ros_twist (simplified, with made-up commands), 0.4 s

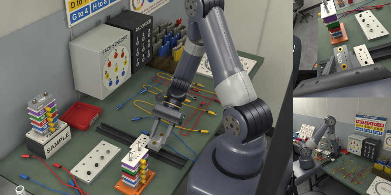R 352 4 72, 0 71 -71, 100 0 0, 43. Base. Camera -93 826 943, 42 -69 -59, -85 -52 1

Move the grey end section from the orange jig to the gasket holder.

twist: {linear: {x: 0.001, y: 0.001, z: -0.067}, angular: {x: 0.00, y: 0.00, z: 0.00}}
gripper: {position: 0.033}
cmd_vel: {linear: {x: 0.000, y: 0.000}, angular: {z: 0.000}}
